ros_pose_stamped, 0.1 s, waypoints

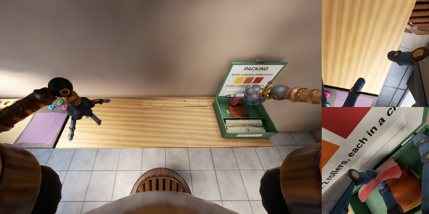R 689 -619 148, 58 0 -82, -82 0 -58, 0, tips 0 -9 179, 115 0 177, 0 11 179, -116 0 177. L 462 413 207, 0 0 -100, -50 -86 0, 79, tips 0 50 179, 146 0 157, 0 -49 179, -146 0 157. Base. Head 0 56. Camera 106 -1 872, 56 0 -83, 0 -100 0
right_pose: {position: {x: 0.6892, y: -0.6186, z: 0.1476}, orientation: {x: -0.674, y: 0.674, z: -0.213, w: 0.214}}
right_gripper: {position: 0.0001}
right_thumb: {thumb_x: 0.0000, thumb_y: -0.0092, thumb_z: 0.1788}
right_index: {index_x: 0.1152, index_y: 0.0000, index_z: 0.1771}
right_middle: {middle_x: -0.0003, middle_y: 0.0105, middle_z: 0.1786}
right_ring: {ring_x: -0.1159, ring_y: 0.0001, ring_z: 0.1771}
left_pose: {position: {x: 0.4616, y: 0.4131, z: 0.2075}, orientation: {x: 0.966, y: -0.260, z: 0.001, w: 0.002}}
left_gripper: {position: 0.0794}
left_thumb: {thumb_x: 0.0000, thumb_y: 0.0496, thumb_z: 0.1788}
left_index: {index_x: 0.1458, index_y: 0.0000, index_z: 0.1574}
left_middle: {middle_x: 0.0001, middle_y: -0.0495, middle_z: 0.1790}
left_ring: {ring_x: -0.1462, ring_y: -0.0001, ring_z: 0.1574}
base: {forward: 0.0000, left: 0.0000, turn_left: 0.000}
head: {pan: -0.001, tilt: 0.978}

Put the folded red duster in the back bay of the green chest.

right_pose: {position: {x: 0.6803, y: -0.6194, z: 0.1340}, orientation: {x: -0.681, y: 0.678, z: -0.198, w: 0.194}}
right_gripper: {position: 0.0000}
right_thumb: {thumb_x: 0.0000, thumb_y: 0.0062, thumb_z: 0.1693}
right_index: {index_x: 0.1152, index_y: 0.0000, index_z: 0.1775}
right_middle: {middle_x: -0.0003, middle_y: -0.0122, middle_z: 0.1641}
right_ring: {ring_x: -0.1159, ring_y: 0.0001, ring_z: 0.1773}
left_pose: {position: {x: 0.4613, y: 0.4132, z: 0.2077}, orientation: {x: 0.966, y: -0.260, z: 0.002, w: 0.003}}
left_gripper: {position: 0.0786}
left_index: {index_x: 0.1461, index_y: 0.0000, index_z: 0.1571}
left_middle: {middle_x: 0.0001, middle_y: -0.0496, middle_z: 0.1790}
left_ring: {ring_x: -0.1456, ring_y: -0.0001, ring_z: 0.1572}
base: {forward: 0.0000, left: 0.0001, turn_left: 0.000}
head: {pan: 0.006, tilt: 0.976}
